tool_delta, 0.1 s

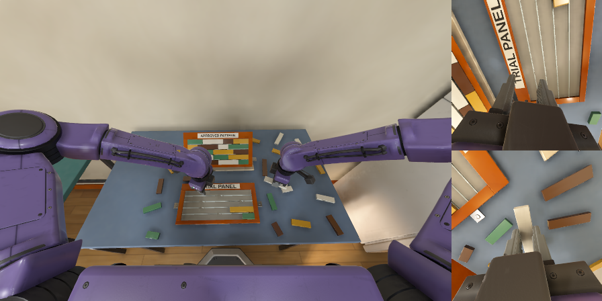R 219 595 299, 0 100 7, 40 -7 91, 22. L -87 586 270, 0 100 7, -37 7 -93, 40. Base. Head 0 52. Camera 666, 0 78 62, 100 0 0

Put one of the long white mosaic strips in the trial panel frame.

R542436500498501484491 L425491501498501517500 B500500500
